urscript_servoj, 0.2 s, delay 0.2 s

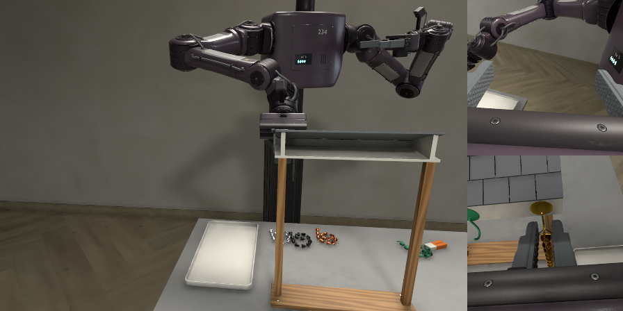R joints 72 59 -88 105 -37 -58 -52, 633 -295 1083, 77 -28 -57, -34 -94 -1, 14. L joints 4 51 22 133 -67 51 -113, 322 119 1335, -11 -99 -7, -99 11 4, 110. Torso joints 866. Base. Camera 1288 -552 1295, -94 21 -29, 22 98 -1
servoj([1.2607, 1.0271, -1.5414, 1.8249, -0.6435, -1.0044, -0.9140]) # right
rq_move(223) # right
servoj([0.0678, 0.8939, 0.3916, 2.3269, -1.1763, 0.8987, -1.9668]) # left
rq_move(0) # left
set_torso([0.866])
set_base([0.000, 0.000, 0.0000])

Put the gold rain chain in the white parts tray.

servoj([1.2592, 1.0365, -1.5101, 1.8576, -0.7048, -1.0179, -0.8756]) # right
rq_move(234) # right
set_base([0.000, 0.000, -0.0001])
